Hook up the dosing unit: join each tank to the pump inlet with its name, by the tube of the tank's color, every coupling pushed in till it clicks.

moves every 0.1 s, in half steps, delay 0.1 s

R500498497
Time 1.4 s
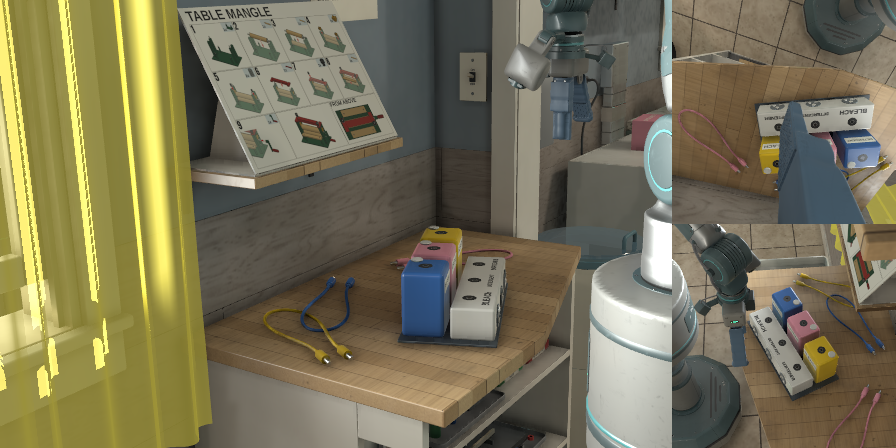C515 R596573656500600501443501418090e614465572

B500495500
B500483500
B500467500
B500454500
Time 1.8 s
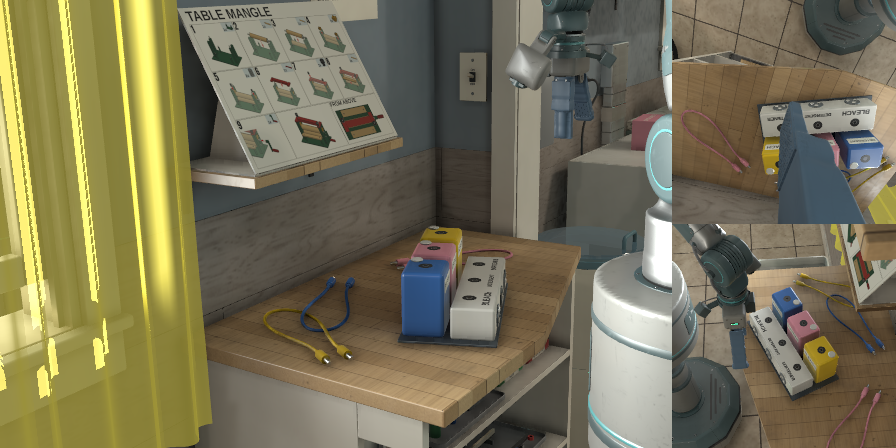C515 R598573658501600501443501418090e615465575

B500446500
R503498500 B500445500
B500451500
B500462500
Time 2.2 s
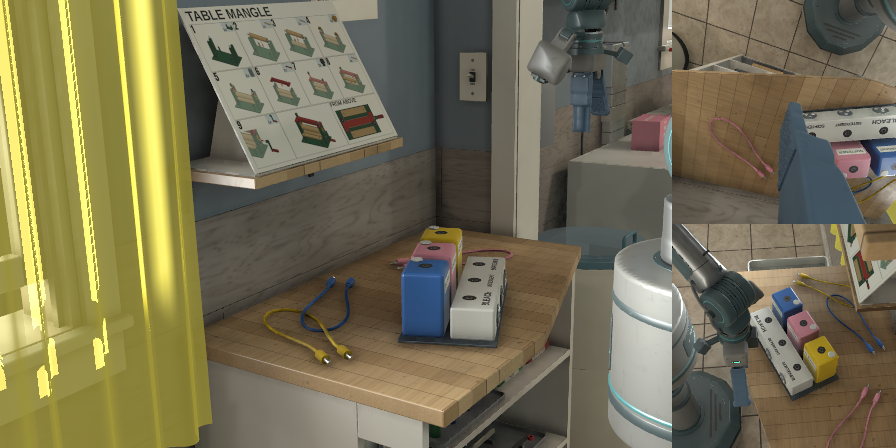C515 R612574678500600500443500418090e627465592

B500477499
hold
hold
hold
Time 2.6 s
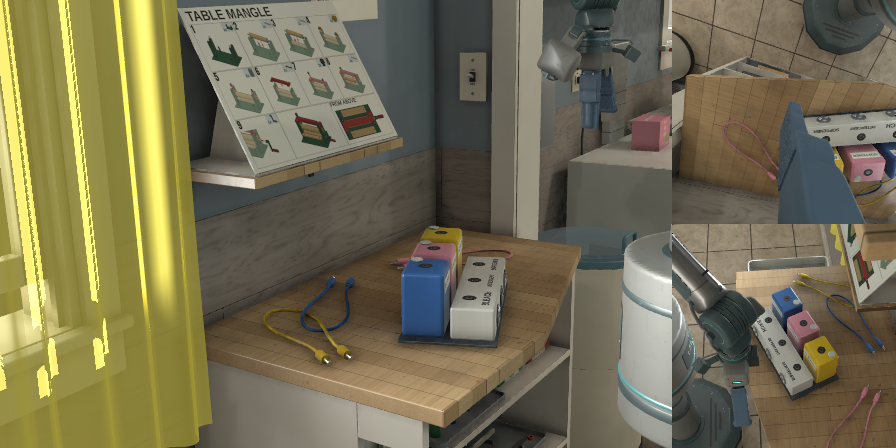C515 R616573684500600500443500418090e634464601

hold
hold
hold
hold
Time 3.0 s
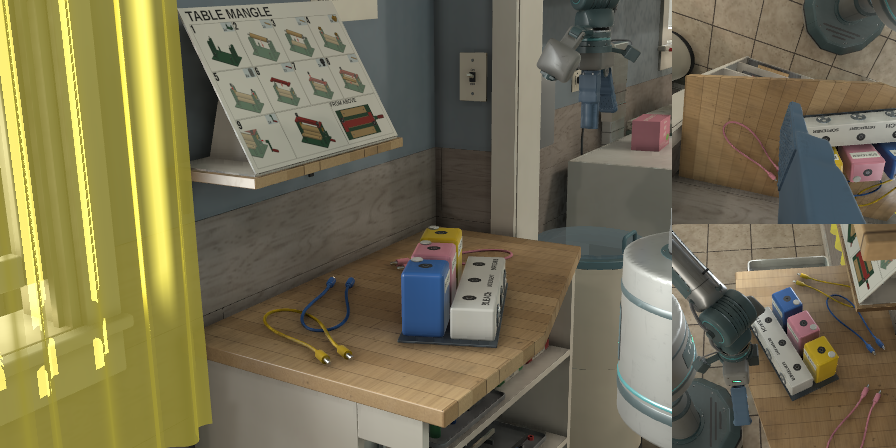C515 R616574684500600500443500418090e633465601

R480504483500492500460
R460512471497484500460
R440520457496476498460
R429526447495470497460
